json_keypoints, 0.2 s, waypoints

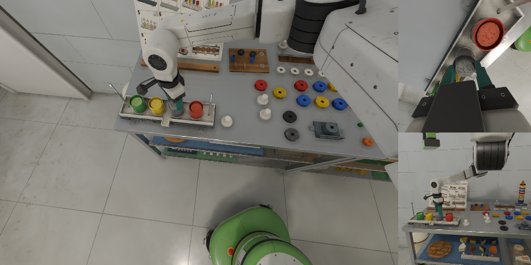R 821 129 93, 0 0 -100, -97 -25 0, 48. Base. Head -24 69. Camera 493 172 583, 33 -15 -93, -41 -91 0
{"arm": {"points": [820.9, 128.8, 213.1, 853.8, 137.5, 93.1, 788.1, 120.3, 93.1]}, "base": [0.0, 0.0, 0.000], "head": [-0.419, 1.200]}

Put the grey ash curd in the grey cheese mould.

{"arm": {"points": [820.7, 127.9, 205.9, 860.9, 138.5, 86.0, 780.8, 117.5, 85.8]}, "base": [0.0, -0.1, 0.000]}
